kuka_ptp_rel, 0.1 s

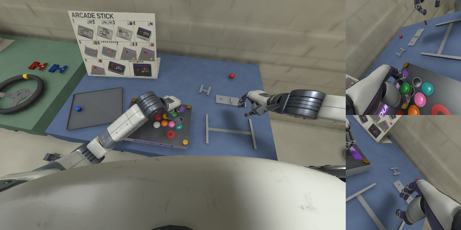R joints 6 102 -36 138 37 -38 65, 384 -337 162, 0 0 -100, 99 15 0, 32, tips 15 23 124, 24 70 125, 6 71 125, -10 40 66, -21 39 59. L joints 23 18 -51 122 20 -84 20, 410 -20 101, 0 0 -100, -75 66 0, 27, tips 15 -26 124, 24 -68 125, 6 -69 125, -10 -42 56, -22 -42 51. Torso joints 695. Base. Head -3 62. Camera 114 -3 647, 47 -2 -88, -5 -100 0

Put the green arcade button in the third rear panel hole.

R: GRIP(32.1)
L: PTP_REL {A1 -0.55, A2 0.35, A3 -0.16, A4 -0.46, A5 -0.32, A6 1.07, A7 -0.18}
L: GRIP(12.4)
